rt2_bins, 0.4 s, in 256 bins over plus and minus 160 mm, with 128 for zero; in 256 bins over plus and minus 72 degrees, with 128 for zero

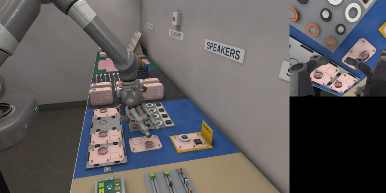R 535 68 850, 2 -5 -100, 53 -85 5, 44, tips 0 -35 158, 30 124 157, 0 33 160, -30 125 157. Base. Camera 419 -644 1307, 22 89 -41, 97 -25 -2

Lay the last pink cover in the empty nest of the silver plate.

0 159 67 123 128 128 126 181 128 128 128 128 128 128 128 128 128 128 128 128 128 128 128
